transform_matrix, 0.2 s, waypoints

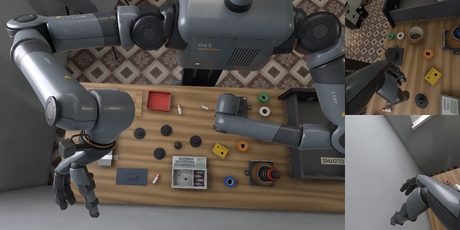R 535 -327 637, 92 13 -37, -8 -87 -49, 66, tips 17 4 126, 27 86 125, 6 87 125, -13 41 67. L 261 50 164, 40 -35 -85, 59 -61 53, 24, tips 16 -27 124, 25 -67 125, 6 -67 124, -13 -40 67. Base. Camera 449 -138 1129, -22 -1 -97, -5 100 0
right matrix: 0.387 -0.078 0.919 0.535 -0.482 -0.867 0.129 -0.327 0.786 -0.493 -0.373 0.637; gripper: 0.066; thumb: 0.017 0.004 0.126; index: 0.027 0.086 0.125; middle: 0.006 0.087 0.125; ring: -0.013 0.041 0.067
left matrix: 0.702 0.589 0.401 0.261 0.711 -0.611 -0.348 0.050 0.040 0.529 -0.848 0.164; gripper: 0.024; thumb: 0.016 -0.027 0.124; index: 0.025 -0.067 0.125; middle: 0.006 -0.067 0.124; ring: -0.013 -0.040 0.067
base: 0.000 0.000 0.000

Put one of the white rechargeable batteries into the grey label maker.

right matrix: 0.385 -0.293 0.876 0.529 -0.727 -0.681 0.092 -0.322 0.569 -0.672 -0.474 0.576; gripper: 0.055; thumb: 0.017 0.006 0.124; index: 0.026 0.074 0.125; middle: 0.006 0.075 0.125
left matrix: 0.623 0.687 0.375 0.238 0.779 -0.500 -0.377 0.042 -0.071 0.527 -0.847 0.144; thumb: 0.017 -0.026 0.124; index: 0.025 -0.067 0.124
